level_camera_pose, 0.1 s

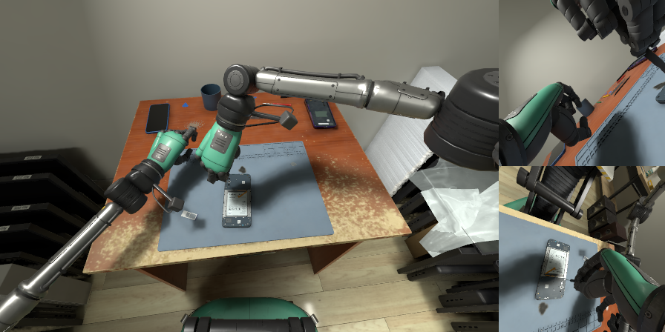R -60 410 289, -10 97 24, -44 17 -88, 0, tips 15 36 125, 21 47 122, 4 52 123, -9 33 67, -19 34 62. L -161 436 407, 24 63 74, -37 76 -53, 11, tips 17 -29 106, 18 -65 108, 7 -44 74, -10 -40 66, -21 -39 60. Base. Head 0 44. Camera 1258, 0 80 60, 100 0 0
R485602322490597524456517412000t500500500i500500500m500500500r500500500l500500500 L460609352524563574463576447011t500500500i500500500m500500500r500500500l500500500 B500500500 E500500

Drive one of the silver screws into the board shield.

R485603322493597524447517417000t499505499i500499499m500498500r500499501l501500500 Lt500501500
